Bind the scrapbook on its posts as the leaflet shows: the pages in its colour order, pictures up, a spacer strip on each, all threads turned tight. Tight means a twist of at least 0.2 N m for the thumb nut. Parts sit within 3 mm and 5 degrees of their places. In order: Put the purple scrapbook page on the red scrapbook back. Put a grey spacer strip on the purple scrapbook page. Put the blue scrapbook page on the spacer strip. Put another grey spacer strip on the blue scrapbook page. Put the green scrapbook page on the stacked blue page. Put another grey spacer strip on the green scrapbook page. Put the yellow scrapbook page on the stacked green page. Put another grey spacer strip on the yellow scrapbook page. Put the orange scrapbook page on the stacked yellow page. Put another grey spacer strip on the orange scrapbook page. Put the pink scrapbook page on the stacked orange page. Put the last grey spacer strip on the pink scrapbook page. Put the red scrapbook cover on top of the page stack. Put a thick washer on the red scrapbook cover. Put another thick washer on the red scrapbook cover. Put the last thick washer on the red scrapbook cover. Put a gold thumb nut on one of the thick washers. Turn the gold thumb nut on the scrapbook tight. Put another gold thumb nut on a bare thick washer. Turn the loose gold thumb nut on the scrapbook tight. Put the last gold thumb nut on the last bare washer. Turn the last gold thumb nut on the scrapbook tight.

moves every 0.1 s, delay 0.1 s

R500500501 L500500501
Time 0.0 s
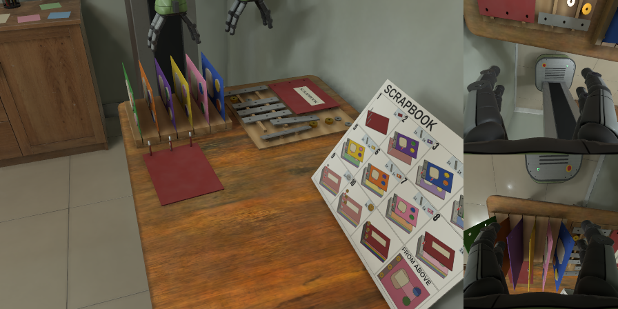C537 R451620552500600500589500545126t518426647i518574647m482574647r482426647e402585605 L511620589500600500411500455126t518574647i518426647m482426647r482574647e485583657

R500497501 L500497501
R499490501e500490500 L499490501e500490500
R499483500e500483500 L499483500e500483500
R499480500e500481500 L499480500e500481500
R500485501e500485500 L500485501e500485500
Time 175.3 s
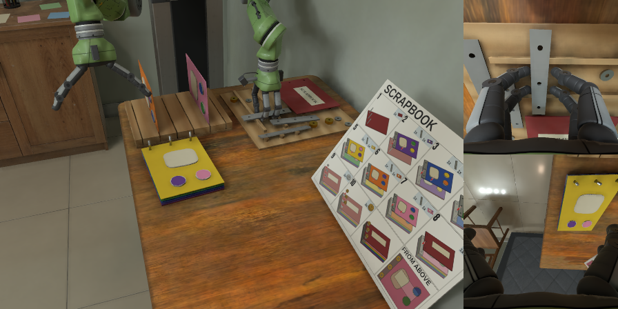C537 R423620451510594467592503539126t518399627i518602629m482601629r482398628e418585545 L523663517500600499466501594029t518522647i518477647m482478647r482523647e515589593

Lt500497500m500505500r500495500
Lt500496498i500505498m500505498r500495498
L500499501t500492497i500512496m500512496r500489496
Lt500488495i500519493m500518492r500483493
hold
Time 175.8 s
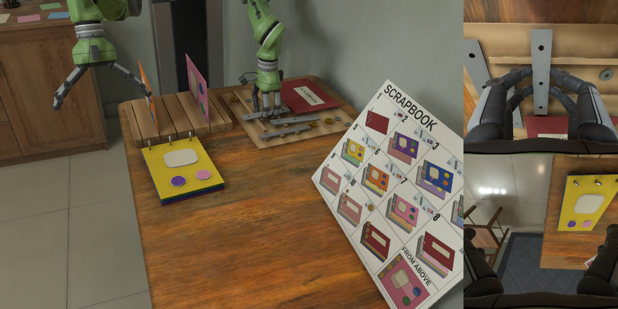C537 R423620451510594467592503539126t518399627i518602629m482601629r482398628e418585545 L523663517500600499466501594024t518520647i518480646m482481647r482521646e515589594

Lm500517493
Li500516494m500516494
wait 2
L500491501
L501482501
L501474499500499500500
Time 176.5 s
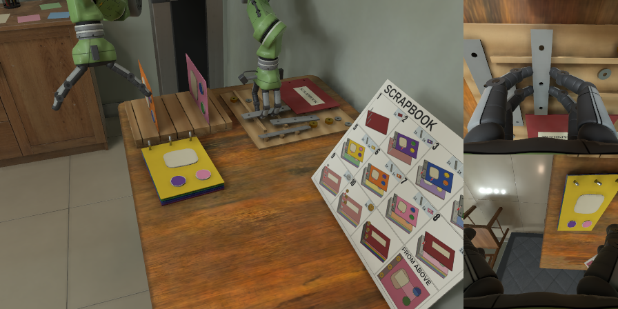C537 R423620451510594467592503539126t518399627i518602629m482601629r482398628e418585545 L523661517500600499466501594023t518520646i518481646m482482646r482521646e515589594

L503471497500497500500
L505471491500494501500
L507474487501492501500
L507480487501492500500
L505486491500494500500
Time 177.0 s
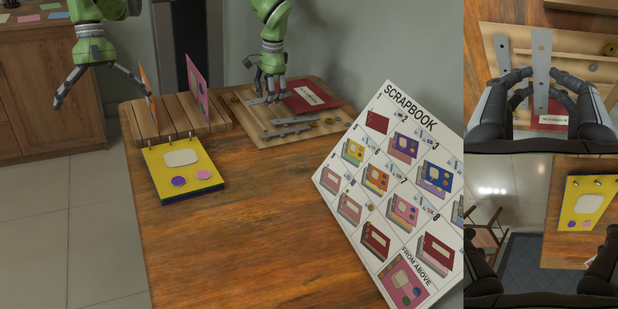C537 R423620451510594467592503539126t518399627i518602629m482601629r482398628e418585545 L526646512499600499457500590023t518520646i518481646m482482646r482521646e516582589

L502493497500497500500
hold
L500499501
hold
B500500499
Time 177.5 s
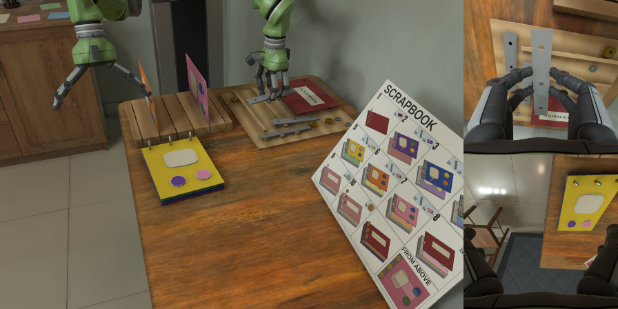C537 R423619451510594467592503539126t518399627i518602629m482601629r482398628e418585545 L526644511500600499454500589023t518520646i518481646m482482646r482521646e516581588

B504496489
B509490471
B515484455
B517482449
B515483453
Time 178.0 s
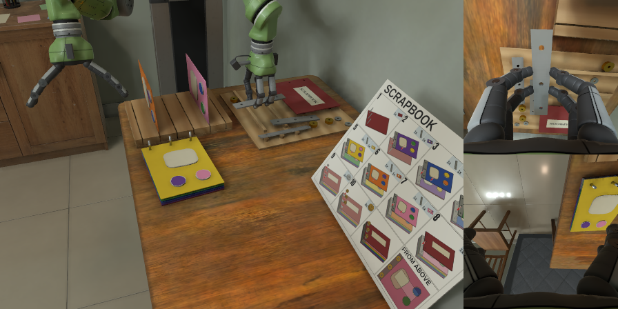C537 R405619450507594466595504530126t518399627i518602629m482601629r482398629e410585543 L514644500499600499463500593023t518520646i518481646m482482646r482521646e511581579

B510489467
hold
hold
hold
hold
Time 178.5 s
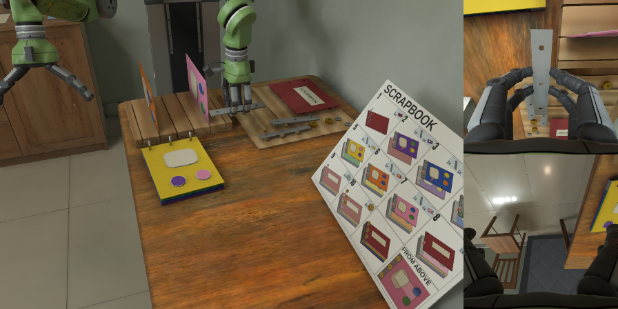C537 R389619450505594466597503522126t518399627i518602629m482601629r482398629e400585544 L501644492500600499470500595023t518520646i518481646m482482646r482521646e504581569

hold
hold
hold
hold
hold
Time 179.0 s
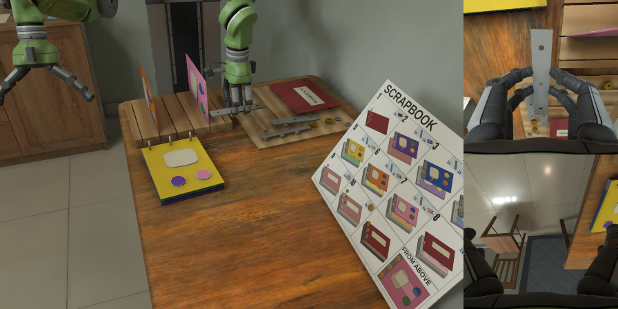C537 R388620449505594466597503522126t518399627i518602629m482601629r482398629e400585543 L501645491500600500470500595023t518520646i518481646m482482646r482521646e504581569

L502499503
L501499501
L495500495
L488502487
L480503479500499500500
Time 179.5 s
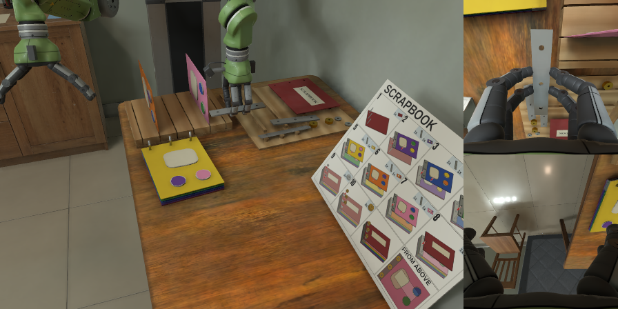C537 R389619450505594466597503522126t518399627i518602629m482601629r482398629e400585543 L500645490499600500470500595023t518520646i518481646m482482646r482521646e504581568

L473503474
L466502472499498500500
L460501473
L454498479499498501500
L450496486499498501500
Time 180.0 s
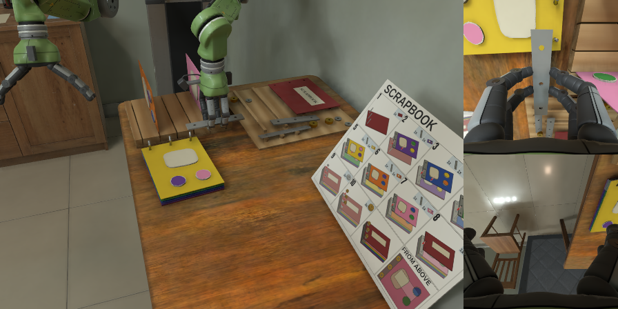C537 R389620449505594466597503522126t518399627i518602629m482601629r482398629e400585543 L483646476500600500468500595023t518520646i518481646m482482646r482521646e498577553

L449495493499498501500
L450495498499498501500
L457502500499498501500
L467514501500498501500
L482520501i500517494
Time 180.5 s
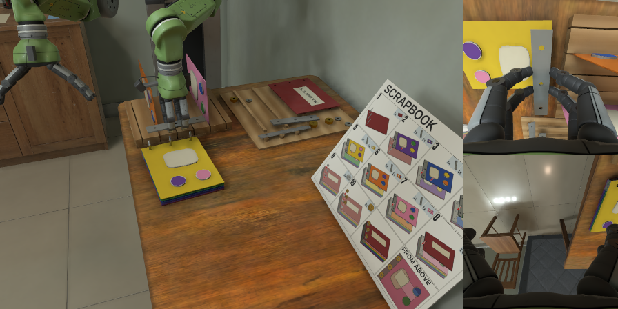C537 R389620450505594466597503522126t518399627i518602629m482601629r482398629e400585543 L458646472499600500464500593023t518520646i518481646m482482646r482521646e486572545

L493519501
L499512501
hold
L501499501
L501500502499500500500
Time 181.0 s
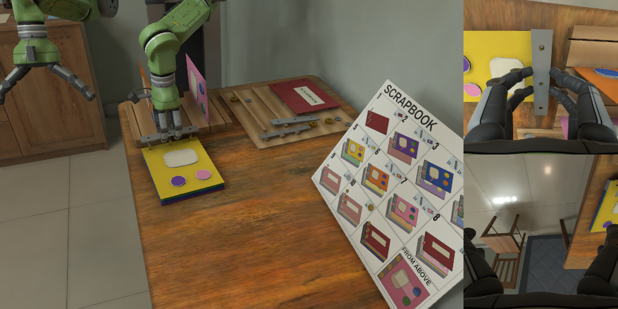C537 R389620450505594466597503522126t518399627i518602629m482601629r482398629e400585543 L454653472499600500463500593023t518520646i518481646m482482646r482521646e483573542

hold
L501499501
hold
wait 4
L500500501
L500501501
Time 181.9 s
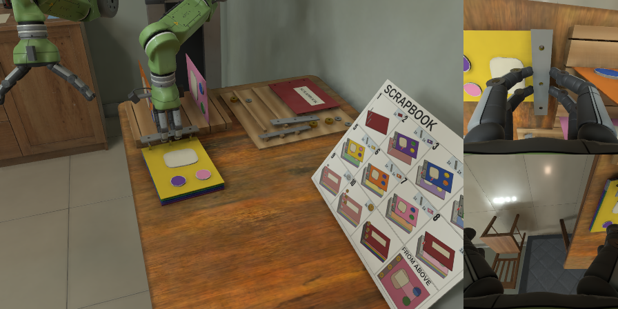C537 R389620450505594466597503522126t518399627i518602629m482601629r482398629e400585543 L454653472499600499463500593023t518520646i518481646m482482646r482521646e483573543

L500501501
L501502501
L501502501
L501503502
L501503502
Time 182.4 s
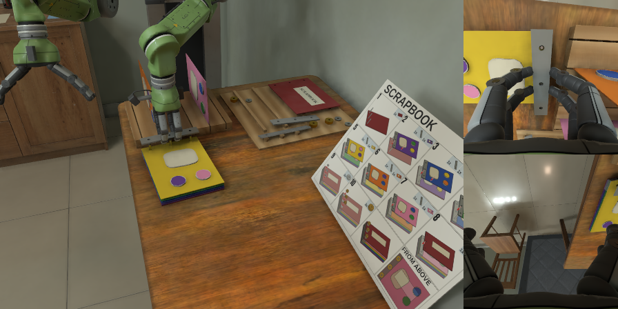C537 R389620450505594466597503522126t518399627i518602629m482601629r482398629e400585543 L454655472499600499463500593023t518520646i518481646m482482646r482521646e483573542

L501505501
L501508501
L501510501
L501508501
L500504501
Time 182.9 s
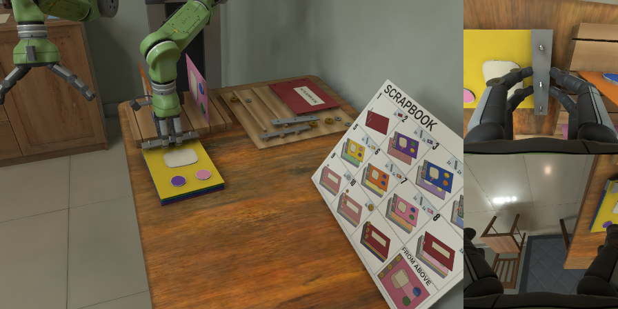C537 R389620450505594466597503522126t518399627i518602629m482601629r482398629e400585543 L454659472499600499463500593023t518520646i518481646m482482646r482521646e483574541

hold
hold
hold
Lt500494498i500509497m500508498r500492498
Lt500501500i500501500m500501500r500499500
Li500499500m500499500r500501500
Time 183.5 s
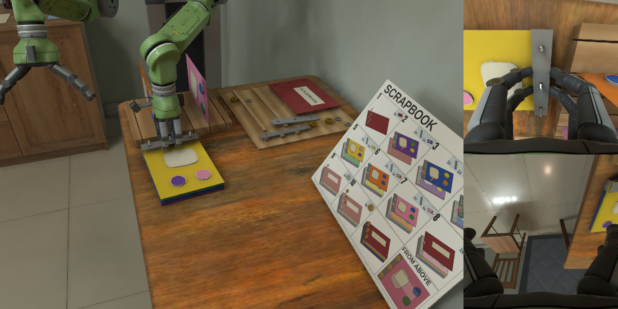C537 R389620450505594466597503522126t518399627i518602629m482601629r482398629e400585543 L454660472499600499463500593024t518520647i518481646m482481647r482521646e482574541

Lt500501500i500498500m500499500r500501500
Lt500502500i500498500m500498500r500502500
Li500498500
hold
Li500498500m500498500
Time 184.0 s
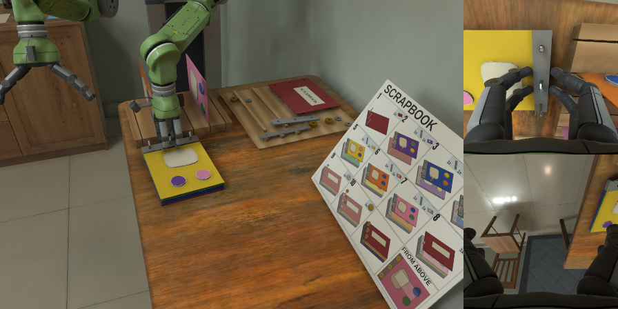C537 R389620450505594466597503522126t518399627i518602629m482601629r482398629e400585543 L454660472499600499463500593030t518523647i518478647m482479647r482524647e482574541

L501494501m500498500
L501484501m500498500
L499472501500502500500t500495500i500505500m500505500r500495500e501496503
L496463500500506500500
L491464498500510500500t500495500i500505500r500495500
